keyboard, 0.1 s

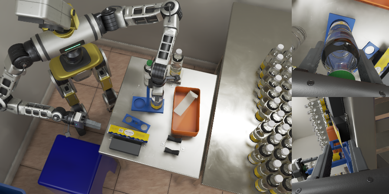R -241 1355 475, 95 18 -24, -17 98 4, 30. L 58 1231 601, 1 100 0, -10 0 -100, 58. Base. Camera 1393, 0 90 43, 100 0 0

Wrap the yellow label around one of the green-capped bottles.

L> x9
